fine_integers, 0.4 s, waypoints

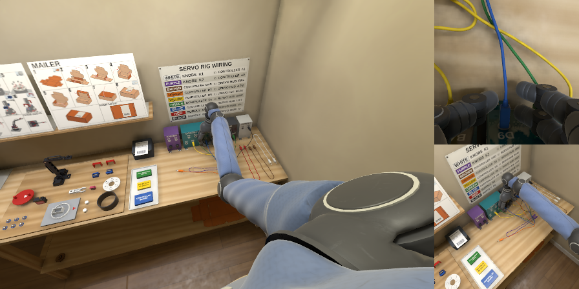R 915 -493 52, 5 14 -99, 32 94 15, 19, tips 0 -21 177, 15 20 178, -15 20 178. Base. Head -34 45. Camera 126 -51 944, 59 -39 -71, -55 -83 0
91462,-49301,5217,5150,30599,2217,1877,0,-2139,17687,1517,2000,17814,-1517,1976,17818,0,0,0,-5860,7838

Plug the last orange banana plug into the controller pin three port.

91392,-49329,5319,5139,30601,2218,1857,0,-2137,17667,1517,2029,17812,-1517,1980,17808,-15,2,-2,-5837,7837
